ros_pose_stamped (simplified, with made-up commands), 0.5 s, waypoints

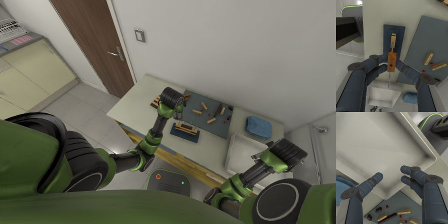R 330 -447 156, 0 0 -100, -54 84 0, 35, tips 0 -27 146, 12 25 147, -12 25 147. L 462 16 215, -5 -16 -99, 99 -15 -3, 12, tips 0 14 145, 12 -15 147, -12 -15 147. Base. Camera 102 13 801, 53 12 -84, 21 -98 0
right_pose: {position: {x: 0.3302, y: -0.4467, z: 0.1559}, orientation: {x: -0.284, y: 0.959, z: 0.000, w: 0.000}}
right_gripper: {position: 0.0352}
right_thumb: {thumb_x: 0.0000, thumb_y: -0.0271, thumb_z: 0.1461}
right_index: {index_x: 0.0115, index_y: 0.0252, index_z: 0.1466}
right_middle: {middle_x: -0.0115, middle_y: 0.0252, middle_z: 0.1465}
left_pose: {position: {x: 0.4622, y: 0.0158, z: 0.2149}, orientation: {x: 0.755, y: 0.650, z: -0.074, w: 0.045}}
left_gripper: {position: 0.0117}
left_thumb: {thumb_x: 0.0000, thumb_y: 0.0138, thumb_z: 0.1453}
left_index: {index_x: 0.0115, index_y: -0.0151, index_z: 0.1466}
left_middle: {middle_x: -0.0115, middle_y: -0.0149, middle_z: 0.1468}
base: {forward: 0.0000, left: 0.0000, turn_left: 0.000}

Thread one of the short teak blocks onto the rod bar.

right_pose: {position: {x: 0.3301, y: -0.4466, z: 0.1560}, orientation: {x: -0.283, y: 0.959, z: -0.001, w: 0.000}}
right_thumb: {thumb_x: 0.0000, thumb_y: -0.0272, thumb_z: 0.1460}
right_index: {index_x: 0.0115, index_y: 0.0259, index_z: 0.1465}
right_middle: {middle_x: -0.0115, middle_y: 0.0253, middle_z: 0.1465}
left_pose: {position: {x: 0.4618, y: 0.0158, z: 0.2070}, orientation: {x: 0.755, y: 0.650, z: -0.073, w: 0.046}}
left_gripper: {position: 0.0000}
left_thumb: {thumb_x: 0.0000, thumb_y: 0.0104, thumb_z: 0.1441}
left_index: {index_x: 0.0115, index_y: -0.0114, index_z: 0.1453}
left_middle: {middle_x: -0.0115, middle_y: -0.0115, middle_z: 0.1455}
base: {forward: -0.0001, left: 0.0000, turn_left: -0.001}
